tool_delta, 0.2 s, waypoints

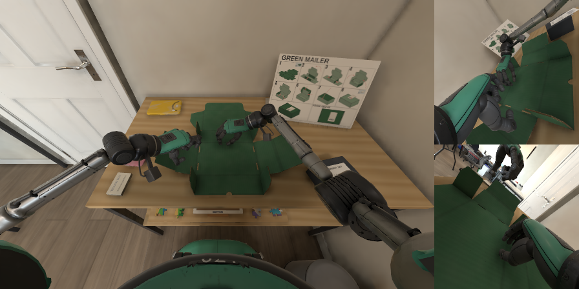R 34 495 418, -33 95 2, -95 -33 -1, 19, tips 15 30 124, 21 65 126, 4 65 125, -12 65 122, -28 67 109. L -92 412 296, 24 95 19, -71 31 -64, 30, tips 16 -16 107, 16 -78 108, 6 -44 74, -10 -40 66, -21 -39 60. Base. Head 1 45. Camera 518, 0 77 63, 100 0 0

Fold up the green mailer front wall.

R502495516500501500518t498483502i500500500m500500500r500501500l500500500 L536480517492493478499t500500500i500500500m500501500r500499500l500500500 B500500500 E499500
